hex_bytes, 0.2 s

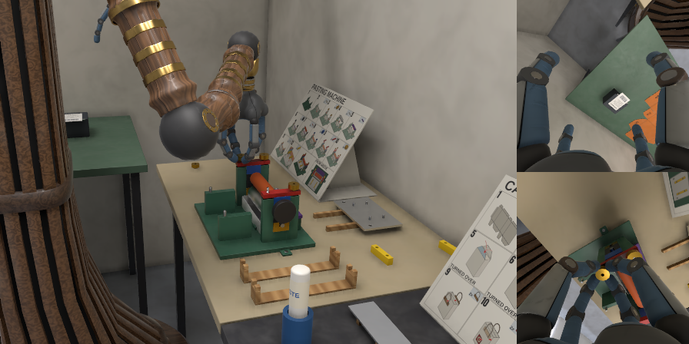R -34 448 1317, -1 100 1, 54 1 -84, 21, tips 0 -20 179, 20 0 178, -1 20 178, -21 -1 178. L -468 222 1950, 0 100 0, 31 0 -95, 195, tips 0 110 179, 110 0 179, 0 -110 179, -110 0 179. Base. Camera 605, 1 35 94, 100 -2 0

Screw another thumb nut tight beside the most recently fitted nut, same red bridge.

8008008007FE801D2BF6480078384E89F7FB8607F688C84E754806866800800800800800800000800800800800800800800800800800800800800800800
